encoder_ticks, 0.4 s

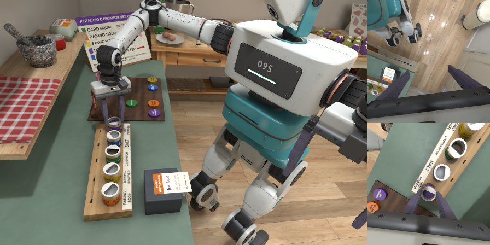R joints 105 67 -118 101 -87 75 -51, 440 -381 92, 0 0 -100, 99 -12 0, 48. L joints 117 66 -84 116 -65 112 -125, 348 301 331, 0 0 -100, 0 100 0, 128. Torso joints 292. Base. Camera 757 314 684, -56 -56 -62, -76 64 11
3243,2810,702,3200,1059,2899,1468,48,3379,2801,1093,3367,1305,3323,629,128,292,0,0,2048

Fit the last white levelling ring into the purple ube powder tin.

3243,2811,702,3200,1059,2899,1468,61,3379,2801,1093,3367,1305,3323,629,128,292,0,0,2048
